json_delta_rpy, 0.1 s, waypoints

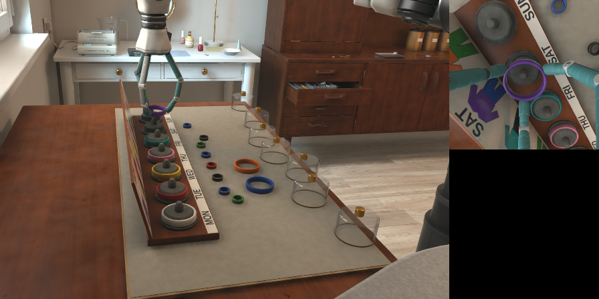R 591 -545 85, 0 -1 -100, -20 98 -1, 53, tips 0 -32 199, 29 17 199, -28 17 199. Base. Camera 1024 429 438, -52 -76 -40, -84 54 6

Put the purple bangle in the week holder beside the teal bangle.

{"arm": {"position": {"x": 2.4, "y": -0.1, "z": -24.4}, "rotation": {"roll": 0.0, "pitch": -0.1, "yaw": 0.0}, "grip": 0.23, "thumb": {"thumb_x": 0.0, "thumb_y": 15.9, "thumb_z": -3.5}, "index": {"index_x": -20.4, "index_y": -13.5, "index_z": -6.0}, "middle": {"middle_x": 20.0, "middle_y": -11.6, "middle_z": -5.7}}, "base": {"forward": -0.1, "left": 0.4, "turn_left": 0.0}}
